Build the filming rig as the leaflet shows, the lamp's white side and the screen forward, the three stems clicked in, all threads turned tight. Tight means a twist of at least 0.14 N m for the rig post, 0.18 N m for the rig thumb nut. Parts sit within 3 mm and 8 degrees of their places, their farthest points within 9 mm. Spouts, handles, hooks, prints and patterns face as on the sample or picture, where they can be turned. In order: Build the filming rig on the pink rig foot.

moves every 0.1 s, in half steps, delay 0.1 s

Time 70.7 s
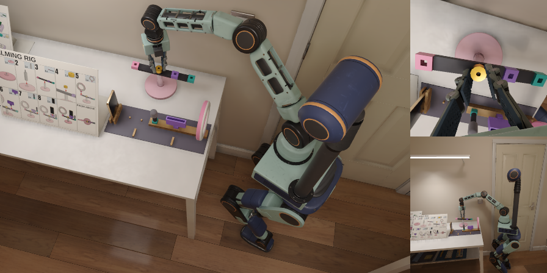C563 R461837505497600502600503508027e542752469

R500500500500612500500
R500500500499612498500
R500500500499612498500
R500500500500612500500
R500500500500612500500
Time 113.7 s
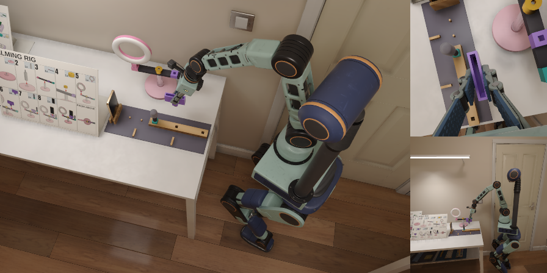C563 R480835469463592509522499598016e565720425

R493454593
R494456590
R495460586503500500500
R497472575
R496486562
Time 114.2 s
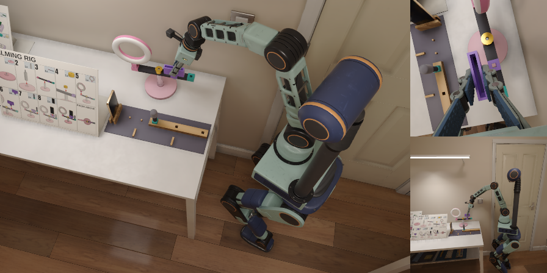C563 R479823494463593510521498598016e561722432

R496508537500500500500e479512515
R498522517e481508508
R500518503
hold
hold
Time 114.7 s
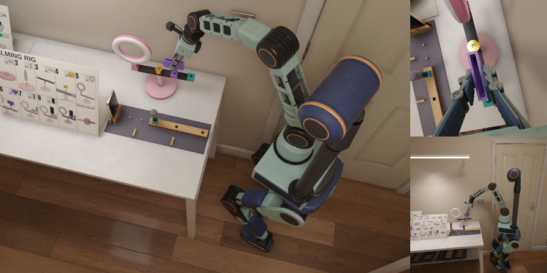C563 R478826501463593510521498598016e557724436

R500500500
hold
R498504501501498502500
R498508501
R500510500
R500508500
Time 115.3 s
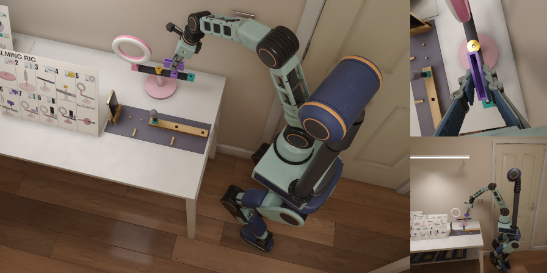C563 R478827501463592510520498598016e557724436

R500508500
R500510500
R500510500
R500512500
R500512500
